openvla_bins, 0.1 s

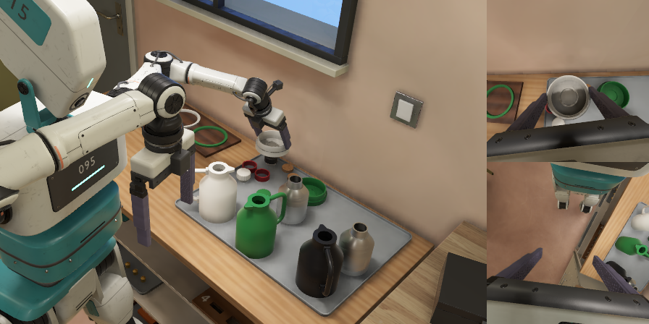R -145 104 1003, -5 81 58, 47 -49 73, 128. L 99 -78 1762, 25 50 83, 79 38 -47, 105. Base. Camera 1107, 5 -81 -58

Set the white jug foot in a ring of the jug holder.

128 128 128 128 128 128 255 114 122 140 128 121 122 194 128 128 128
